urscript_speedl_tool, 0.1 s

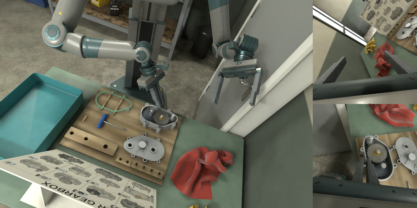R 140 687 513, 42 85 -31, -59 0 -81, 9. L 374 489 414, -28 36 -89, -57 68 46, 128. Base. Camera 757, 14 79 59, 98 -18 0

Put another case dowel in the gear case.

speedl(in_tool([0.000, 0.000, 0.000, 0.00, 0.00, 0.00]), a=5) # right
rq_move(196) # right
speedl(in_tool([0.000, 0.000, 0.000, 0.00, 0.00, 0.00]), a=5) # left
rq_move(0) # left
set_base([0.000, 0.000, 0.00])
